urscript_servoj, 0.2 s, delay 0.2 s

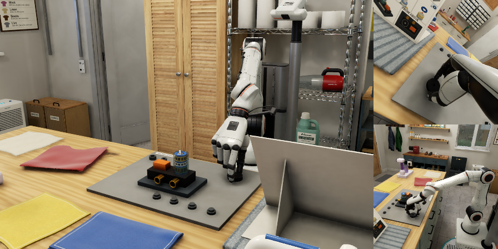R joints -15 -6 119 -26 38 16, 576 124 33, 0 1 -100, 100 0 0, 27, tips 22 34 177, 21 103 178, 9 62 96, -14 57 86, -30 57 77. Torso joints 376. Base. Camera 1719 571 578, -84 -47 -29, -48 88 -2
servoj([-0.2578, -0.1124, 2.0694, -0.4525, 0.6588, 0.2834])
rq_move(204)
set_thumb([0.022, 0.034, 0.177])
set_index([0.021, 0.103, 0.178])
set_middle([0.009, 0.062, 0.096])
set_ring([-0.014, 0.057, 0.086])
set_little([-0.030, 0.057, 0.077])
set_torso([0.376])
set_base([0.000, 0.000, 0.0000])

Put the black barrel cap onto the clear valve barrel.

servoj([-0.2429, -0.1194, 2.0111, -0.4316, 0.7311, 0.2082])
rq_move(231)
set_thumb([0.022, 0.042, 0.175])
set_index([0.022, 0.092, 0.176])
set_middle([0.009, 0.062, 0.091])
set_ring([-0.015, 0.059, 0.081])
set_little([-0.030, 0.059, 0.073])
